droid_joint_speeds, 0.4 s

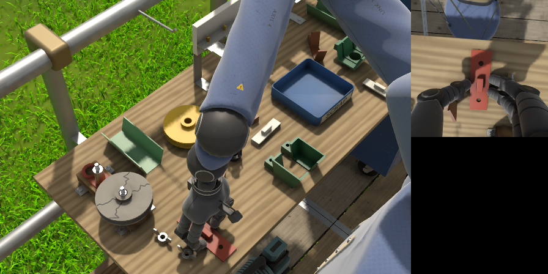R joints 120 5 -102 134 -63 15 125, 416 119 25, 1 1 -100, -7 100 1, 35, tips 0 -29 176, 15 28 178, -15 28 178. Torso joints 442. Camera 2 492 1066, 46 -41 -79, -67 -75 0

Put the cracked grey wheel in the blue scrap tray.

[0.07, 0.04, 0.08, 0.00, -0.02, 0.12, -0.01, 0.75, 0.000, -0.005, 0.000, 0.000, 0.004, 0.000, 0.000, 0.005, 0.000, 0.000]
